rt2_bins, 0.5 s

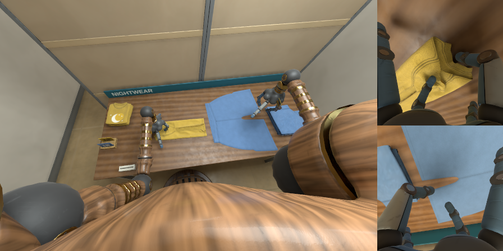R 548 -657 188, 0 0 -100, 87 50 0, 45, tips 0 -33 179, 146 0 157, 0 32 179, -146 0 158. L 558 141 25, 0 -12 -99, 1 99 -12, 74, tips 0 64 178, 145 0 159, 0 -29 179, -145 0 159. Base. Camera 97 -14 969, 44 -7 -89, -16 -99 0

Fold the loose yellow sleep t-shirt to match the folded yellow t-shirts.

0 128 128 128 128 128 128 195 128 128 128 128 128 128 128 128 128 128 128 128 127 124 128 121 128 128 188 128 114 128 128 128 128 128 132 128 128 128 128 128 128 128
